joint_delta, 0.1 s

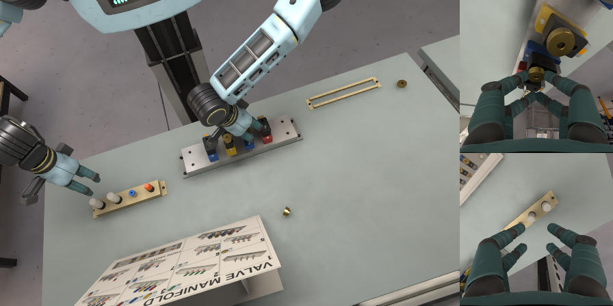R joints 45 69 -55 116 -106 90 -10, 413 -299 170, 0 0 -100, -61 -79 0, 33, tips 18 -24 131, 19 25 131, -19 25 131, -19 -24 131. L joints 88 24 -115 99 -92 90 -79, 381 149 118, -18 40 -90, -91 -41 0, 18, tips 19 17 130, 19 -17 131, -19 -5 126, -19 5 126. Torso joints 844. Base. Camera 765 67 763, -45 1 -89, 29 95 -14

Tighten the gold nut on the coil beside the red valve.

R500499500499500500500500i500499500m500500500r500500500 L521492473556426489368485t500478490i500534481m500519488r500481489 B500500500
